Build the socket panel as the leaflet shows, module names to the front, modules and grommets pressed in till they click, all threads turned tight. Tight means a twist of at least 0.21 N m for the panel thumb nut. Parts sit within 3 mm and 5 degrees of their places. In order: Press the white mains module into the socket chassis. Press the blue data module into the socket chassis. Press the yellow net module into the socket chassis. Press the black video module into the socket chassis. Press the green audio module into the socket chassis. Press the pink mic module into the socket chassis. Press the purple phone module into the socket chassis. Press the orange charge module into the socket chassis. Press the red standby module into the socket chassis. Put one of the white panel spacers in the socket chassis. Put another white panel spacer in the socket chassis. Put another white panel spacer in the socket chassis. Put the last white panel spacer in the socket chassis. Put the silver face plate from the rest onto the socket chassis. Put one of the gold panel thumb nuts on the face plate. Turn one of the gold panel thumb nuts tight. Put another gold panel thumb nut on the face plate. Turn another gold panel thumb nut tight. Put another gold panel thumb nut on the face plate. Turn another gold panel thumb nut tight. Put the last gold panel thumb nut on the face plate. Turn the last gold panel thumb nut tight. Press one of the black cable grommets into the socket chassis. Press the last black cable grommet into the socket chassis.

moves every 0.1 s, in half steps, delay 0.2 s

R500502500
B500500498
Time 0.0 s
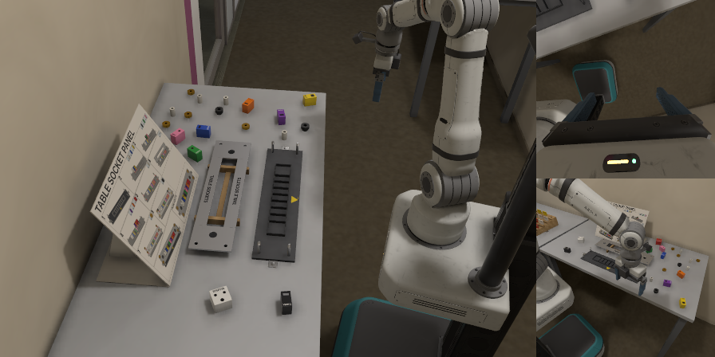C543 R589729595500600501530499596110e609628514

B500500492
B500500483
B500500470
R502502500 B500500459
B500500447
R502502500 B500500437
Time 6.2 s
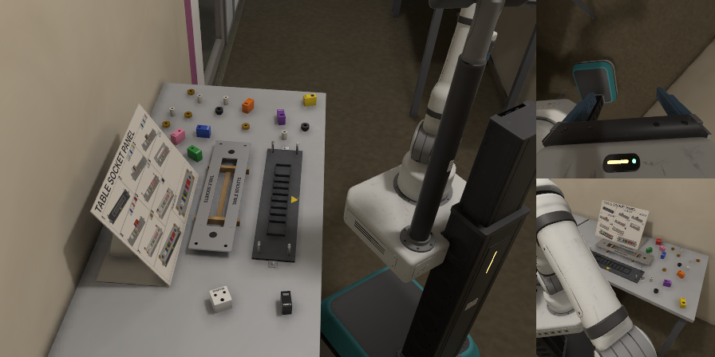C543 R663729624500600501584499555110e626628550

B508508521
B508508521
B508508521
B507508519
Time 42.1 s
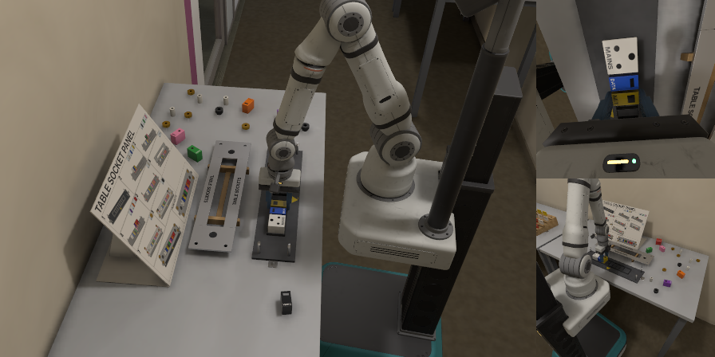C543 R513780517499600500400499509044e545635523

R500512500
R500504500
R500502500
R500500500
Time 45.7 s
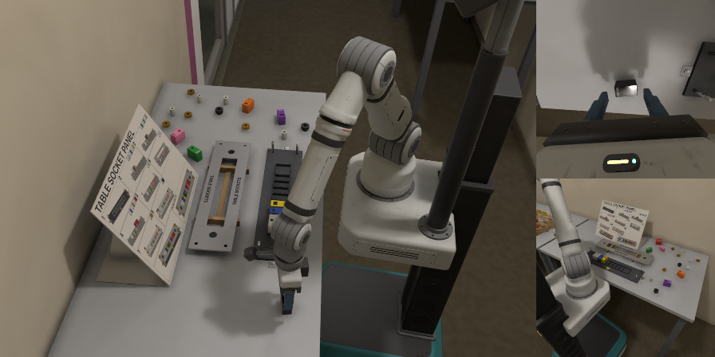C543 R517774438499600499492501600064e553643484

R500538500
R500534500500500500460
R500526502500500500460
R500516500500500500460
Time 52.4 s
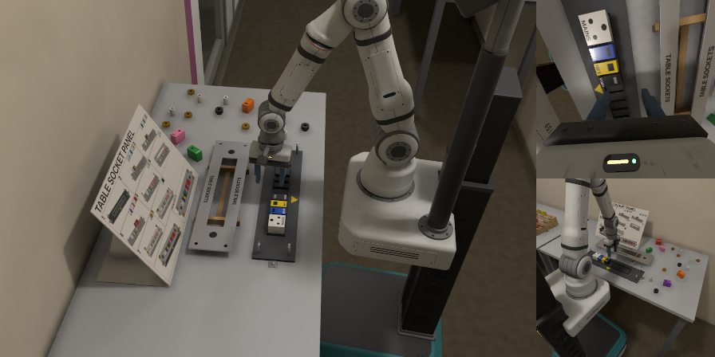C543 R501766534499600500402499522058e552632532

R397506582502522500500
R397508582502522500500
R399510582502522500500
R399512582500522500500
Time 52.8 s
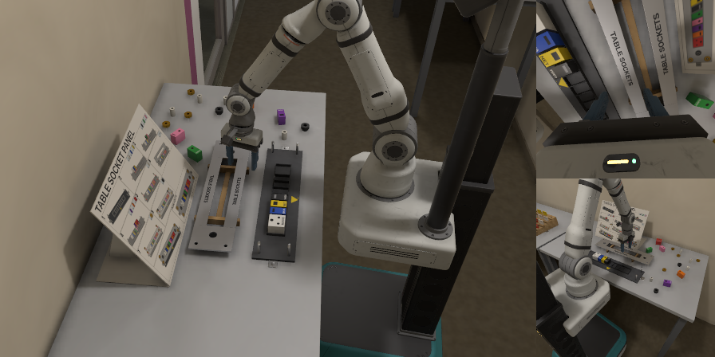C543 R481766551499600500407500537064e539639540

R402516581500522502500
R404520577502522502500
R415522568502522500500
R429524556502520500500
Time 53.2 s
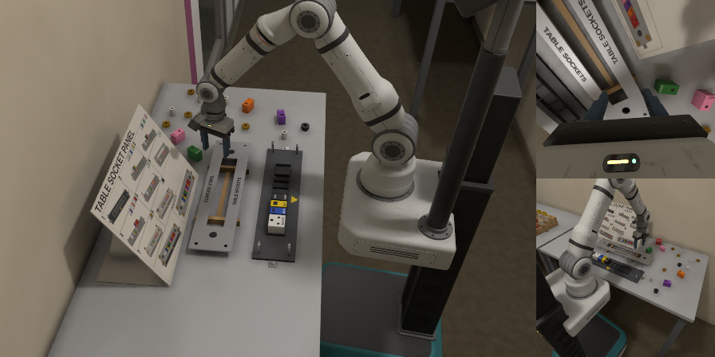C543 R460768568499600499414500552064e525650549

R449524540500516502500
R471522523500512502500
R487516510
hold
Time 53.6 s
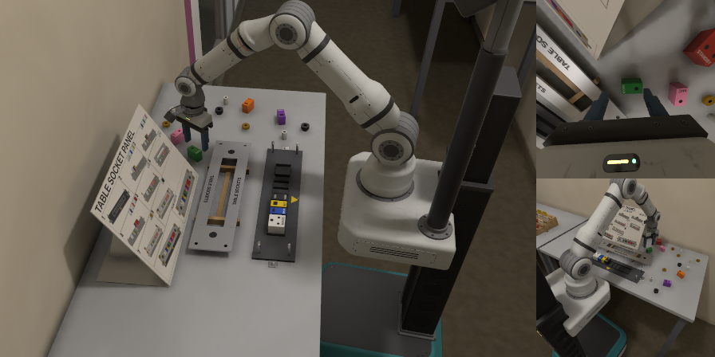C543 R447773578499600500422500562064e517659555

hold
hold
hold
hold
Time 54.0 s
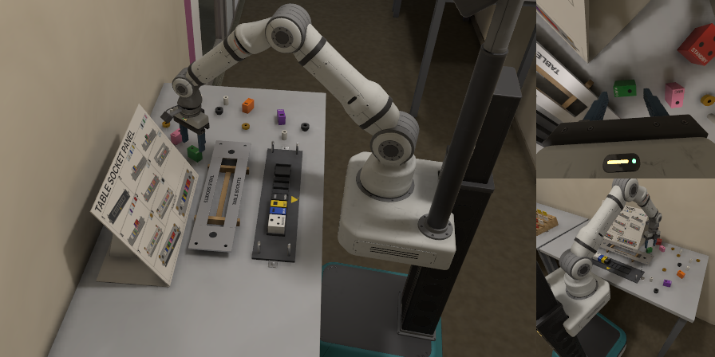C543 R446774579499600500423499564064e517660555

R500516500
R500528500
R500536498
R502532498500502500460
R502526498500502500460
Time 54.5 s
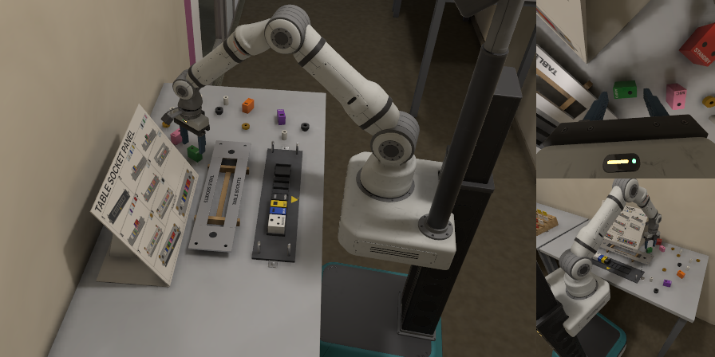C543 R446777579499600500423499564064e515662556

R500516500500500500460
R500508500500500500460
R500502500500500500460
R500502500500500500490
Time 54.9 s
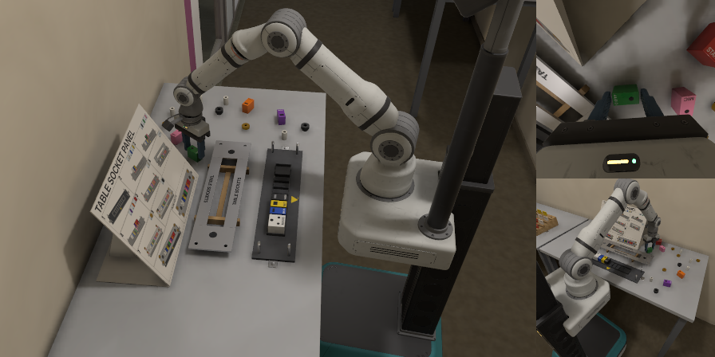C543 R446782579499600500423499564045e514664556

R500502500502500500490
R500502500500500500490
R500502500500500500500
hold
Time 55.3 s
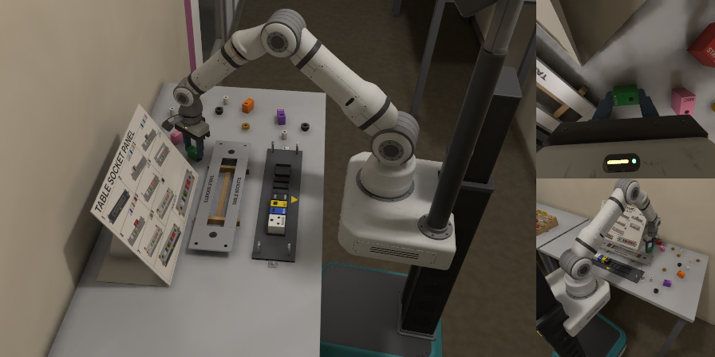C543 R446781579499600500423499564044e514664556

hold
R500486500
R504468497500498500500
R526448483500490500500
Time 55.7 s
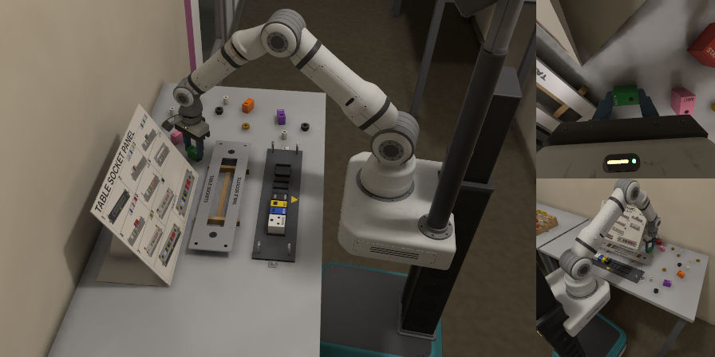C543 R446781579499600500423499564044e514664556

R551440464500482500500
R577446445500476500500
R595460433500476500500
R603474428500476500500
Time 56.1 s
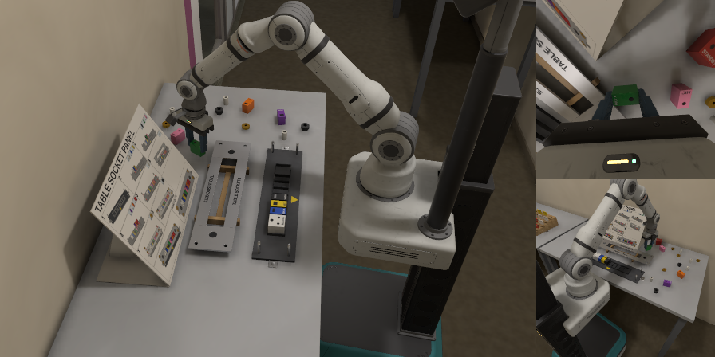C543 R452771574499600500418499557044e524652551

R608480426498476498500
R608488424498476498500
R608492424500478498500
R608498424500478500500
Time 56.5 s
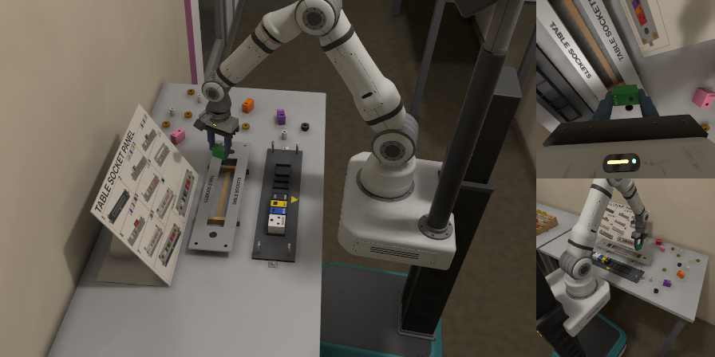C543 R474765559499600500409499542044e539639542

R608502424498476500500
R603508428498476500500
R597512431500476498500
R584516442500478498500
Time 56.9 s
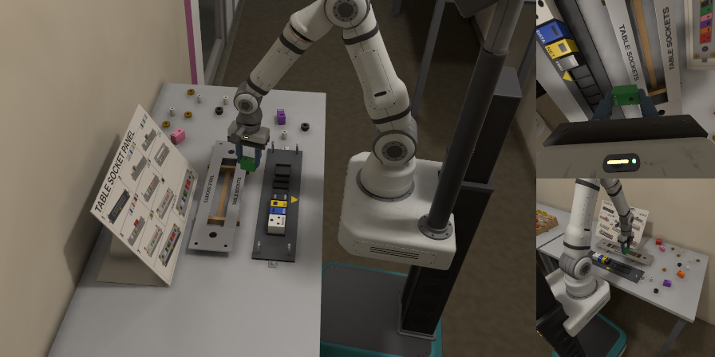C543 R496765544498600500404498527044e553631535

R566518454498482500500
R544520471498486500500
R524518485500490500500
R509512493500494498500
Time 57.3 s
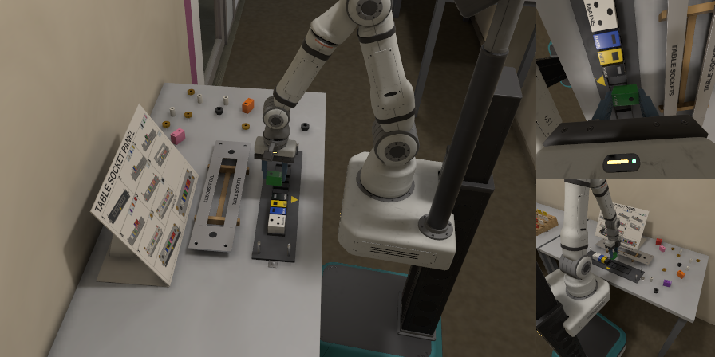C543 R512768533499600500401499513044e559629531

hold
hold
hold
R500516500
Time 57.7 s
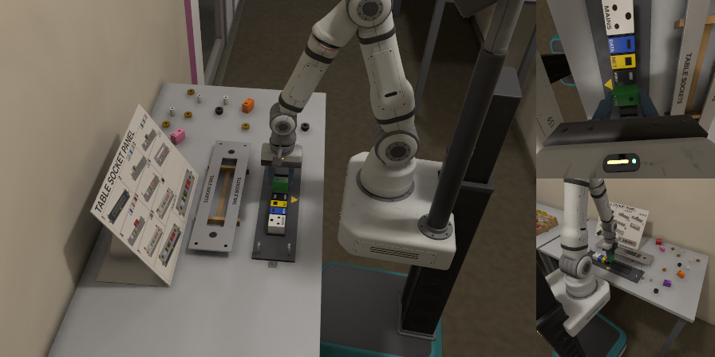C543 R514769531499600500400499509044e558629530

R500530500
R500538500
R498536500
R500532500
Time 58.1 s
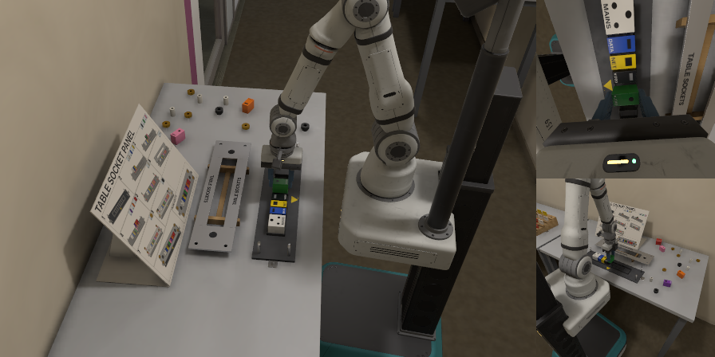C543 R514773531499600500400499509044e553631530

R500528500
R502524500
R500522500
R500526500
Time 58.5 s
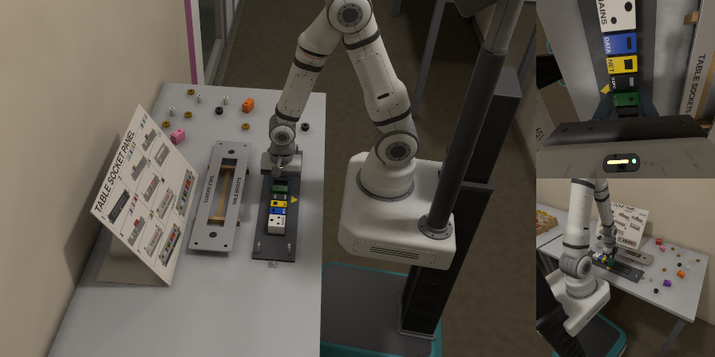C543 R514779531499600500400499509044e547634531

R500528500
hold
R500522500500500500500
R500512500
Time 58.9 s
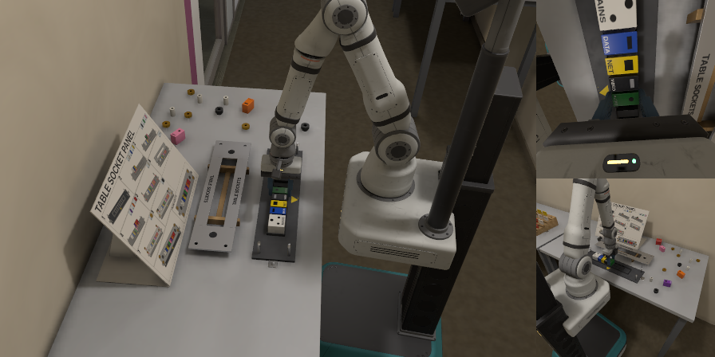C543 R514780531499600500400499509044e545635531

R500504500
R500502500
hold
hold
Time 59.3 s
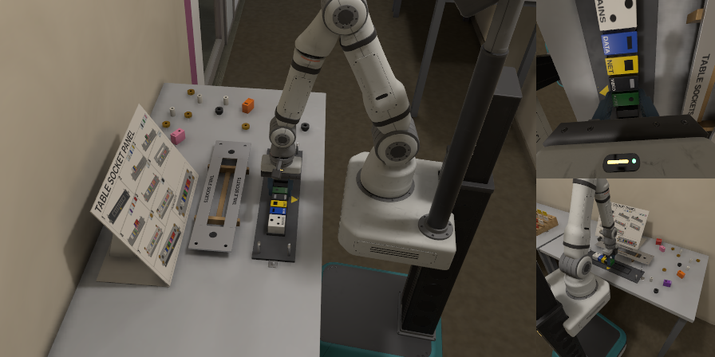C543 R514780531499600500400499509044e546635531

R500500500500500500513
hold
hold
hold
R500494500
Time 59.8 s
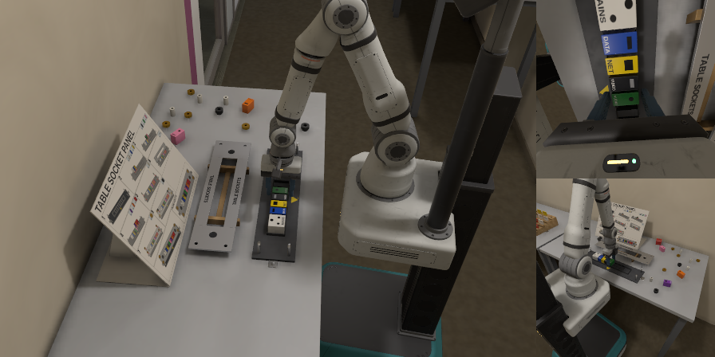C543 R514780531499600500400499509057e546634531

R500476500
R498460504500506500500
R491450507500516500500
R469454526500536500500
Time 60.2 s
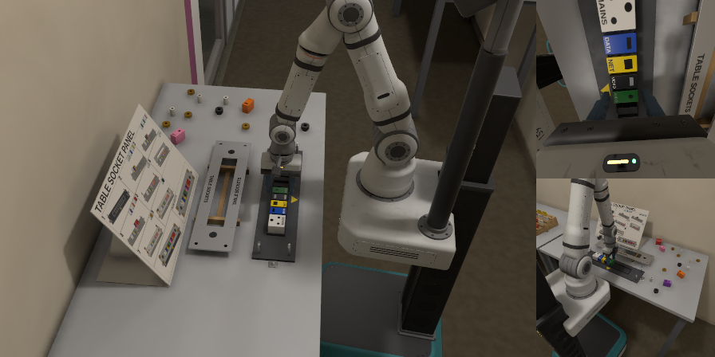C543 R514775531499600500401499510057e551632531

R435464553500560500500
R408478575500572500507
R395488586500574500500
R395496588500570500500
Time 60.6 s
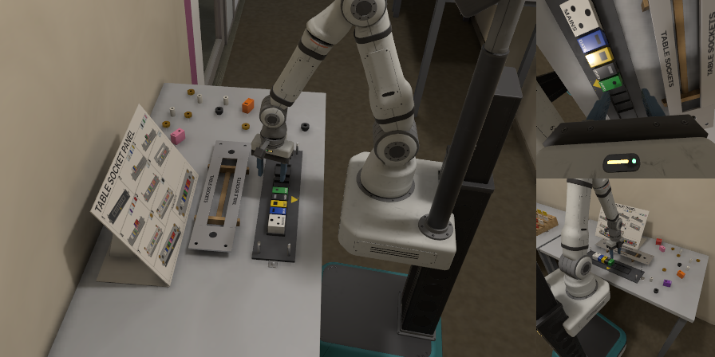C543 R502767541499600500411499545057e553631534

R395500588502568500500
R393504588502566500500
R393506588502564500500
R392508590500564500500
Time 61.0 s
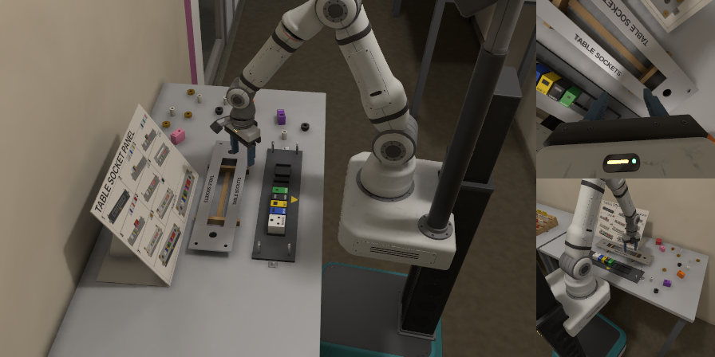C543 R480766559499600500443499582064e540638543

R392508590500564500500
R393510588502566502500
R393514588502566502500
R395516586502568500500
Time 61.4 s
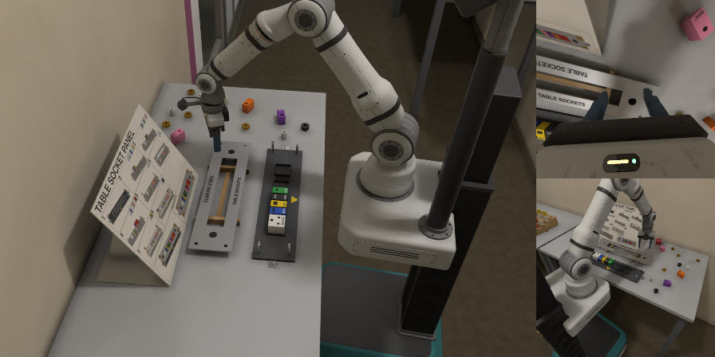C543 R458767577500600500486500599064e526650553

R397520586500568500500
R406522577500566502500
R422524563502562502500
R447522542502552502500
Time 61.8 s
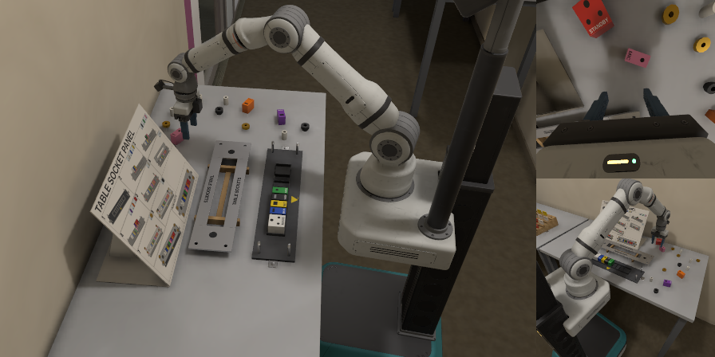C543 R437770595500600500533500594064e513668563

R469520522502536502500
R487514508500520502500
hold
hold
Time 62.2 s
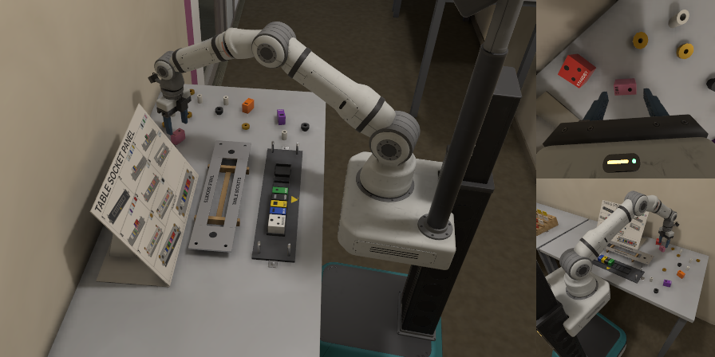C543 R430773601499600500558500581064e508679566

hold
hold
hold
R500514500
R500528500
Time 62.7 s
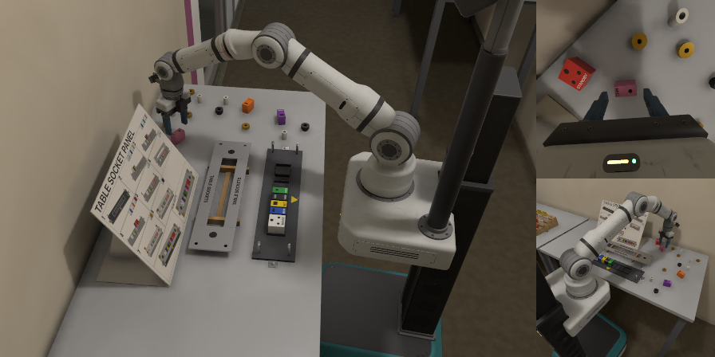C543 R430774601499600500559501581064e508679566

R500538500
R500534500500500498460
R502524498500500500460
R500514500500500500460
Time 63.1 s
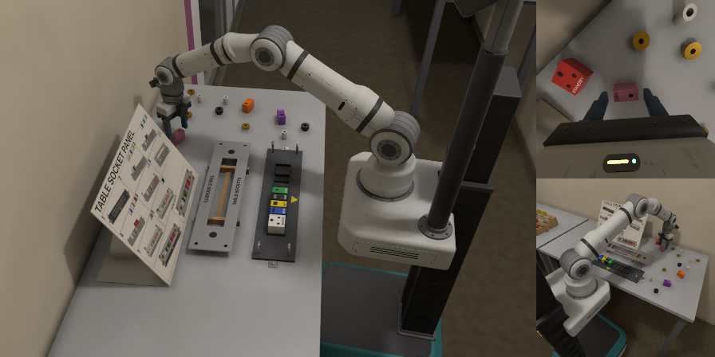C543 R430780601499600500559500581064e507682567

R500506500500500500460
R500504500500500500460
R500504500500500500490
R500504500500500500490
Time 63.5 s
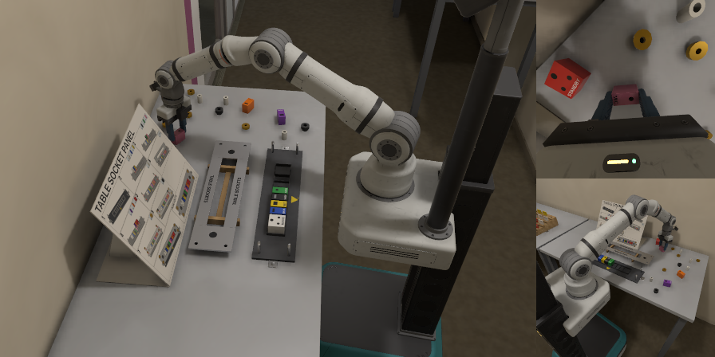C543 R430781601499600500559500581044e506683567

R500504500500500500490
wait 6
R502488498500496500500
R507472495500488500500
R531458476500464500500
R564458453500440500500
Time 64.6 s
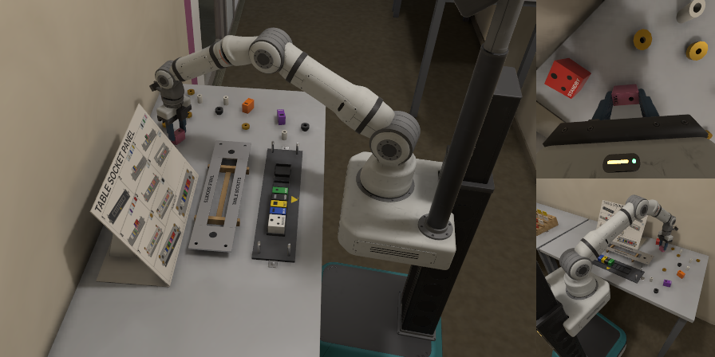C543 R430780601500600500557500582044e507681567

R591462432500426500500
R606470422500426500500
R611478419500428498500
R613482417500430498500
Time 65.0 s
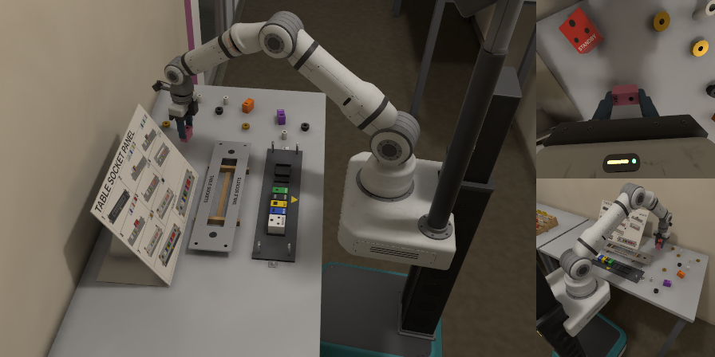C543 R443771590499600501518500598044e518661559

R613484417498432498500
R615488417498432498500
R613490417500432498500
R613492415500432498500
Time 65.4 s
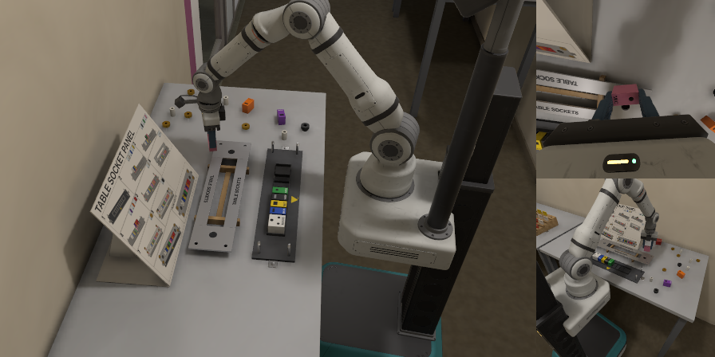C543 R466768574499600501469499595044e533644550

R613494415498432498500
R613498417498430500500
R613502419500428500500
R608506420500428500500
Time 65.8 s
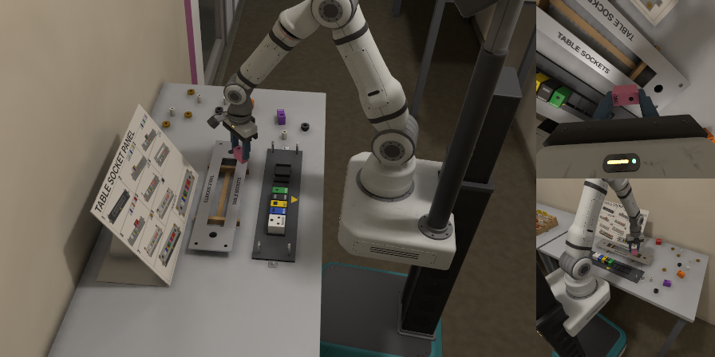C543 R490766556499600501428499570044e548634540

R591510432498432498500
R571514448498440498500
R542516469500456498500
R520514484500472500500
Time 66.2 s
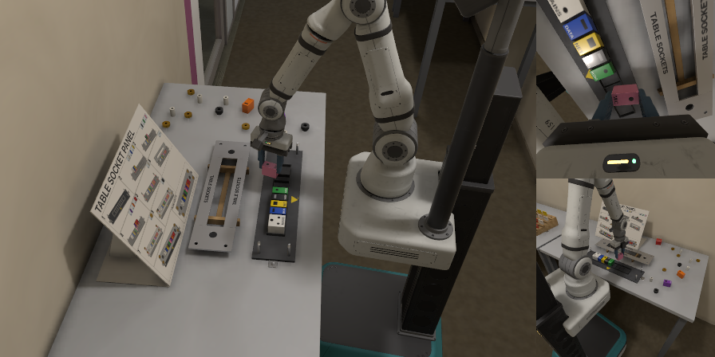C543 R510767541499600500404499527044e559629534

R507510495498486500500
hold
R500502500500500500500
hold
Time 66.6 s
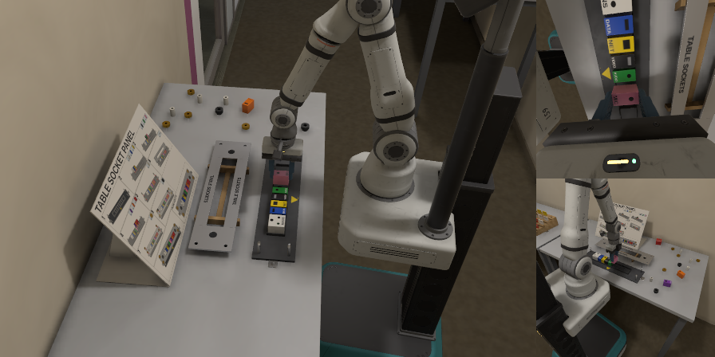C543 R514769538499600500400499509044e559629533

hold
R498514502
R498528502
R498536500
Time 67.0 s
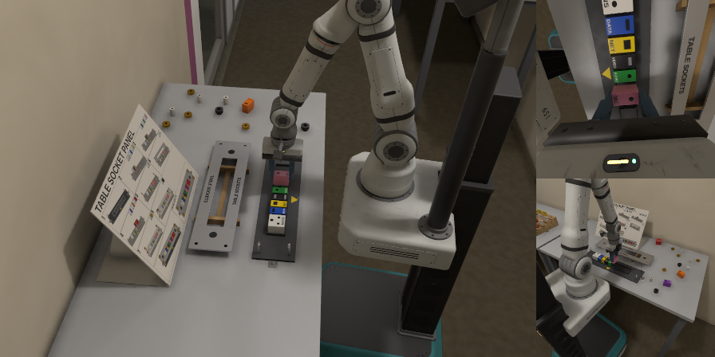C543 R514769538499600500400499509044e558630533

R500536500
R502532500
R502528500
R500524500
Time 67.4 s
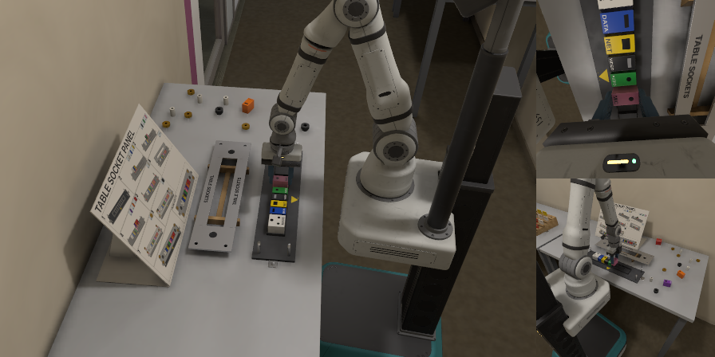C543 R514776538499600500400499509044e550633534

R500524500
R500528500
R500530500
hold
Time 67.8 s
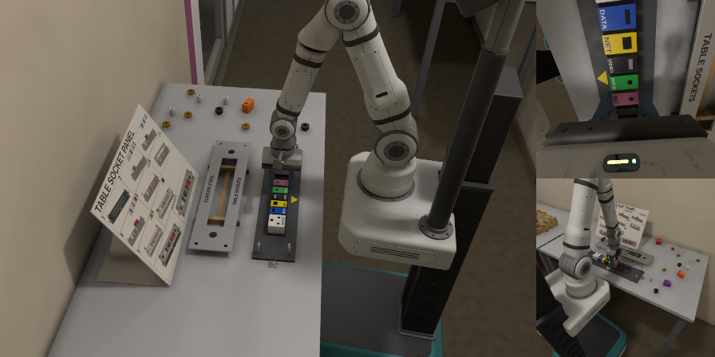C543 R514779538499600500400499509044e547634535

hold
R500512500
R500502500
R500500500
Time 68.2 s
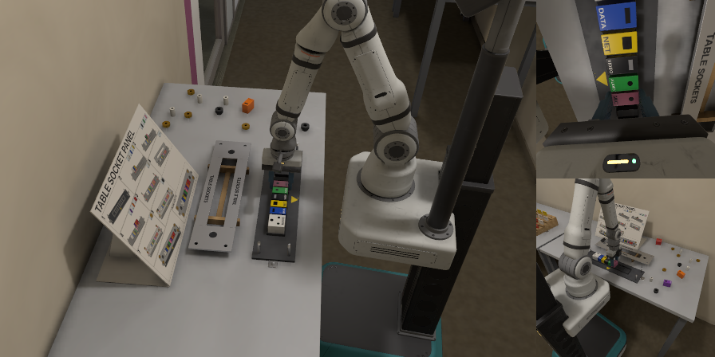C543 R514780538499600500400499509044e546634535

hold
hold
R500500500500500500513
hold
hold
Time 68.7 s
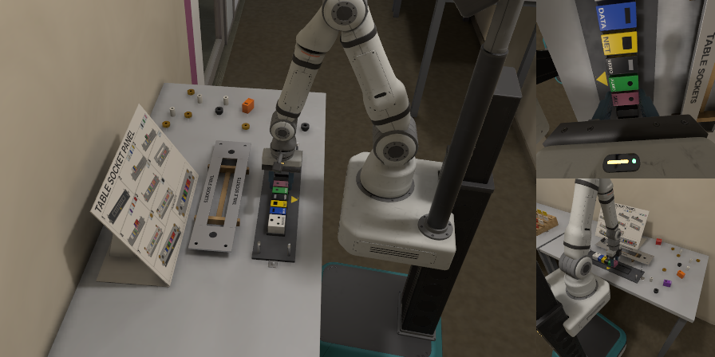C543 R514780538499600500400499509044e546634535

hold
R500494500
R500478500
R500460504500504500500
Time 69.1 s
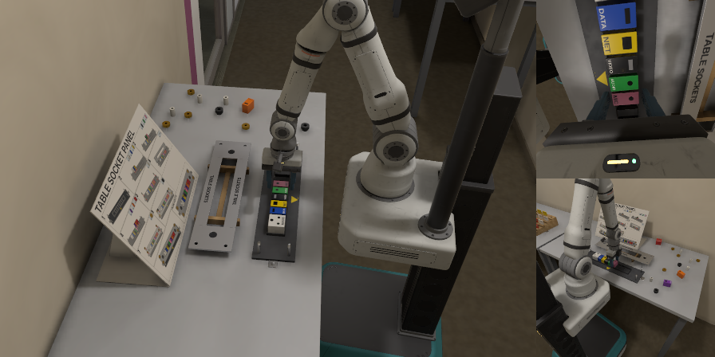C543 R514779538499600500400499509057e547634535

R501448510500512500500
R502452536500524500500
R501464573500538500500
R501480607500548500507
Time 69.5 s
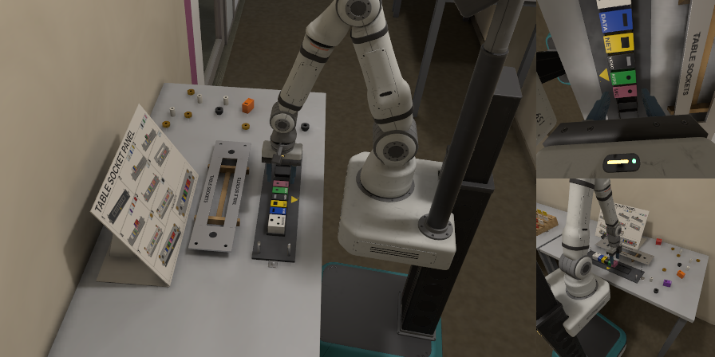C543 R514770540499600500401499515057e559629534

R503490627500552500500
R504496635500552498500
R503500637500550498500
R501506637502548498500
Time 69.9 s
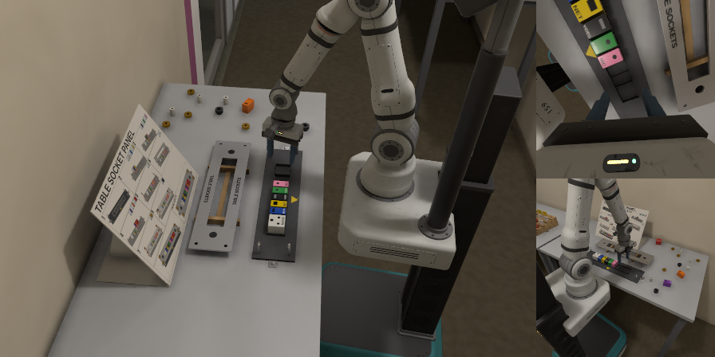C543 R515766562498600500411499546064e561630544

R501510637502548500500
R503512637502548500500
R503514637502548498500
R504516633502548498500
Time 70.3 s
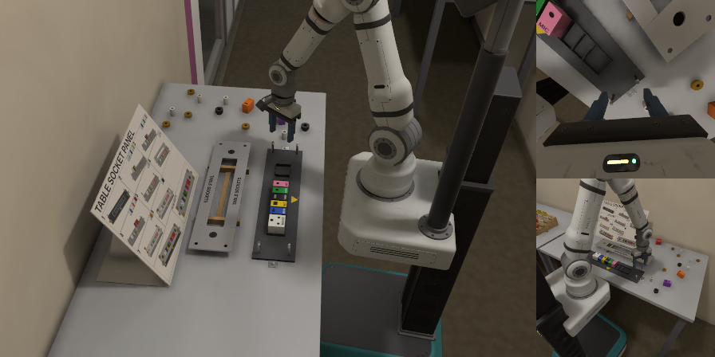C543 R515766590499600500433499574064e558634557

R502520631502550500500
R502524619502548500500
R500526601500544500500
R499526570500536500500
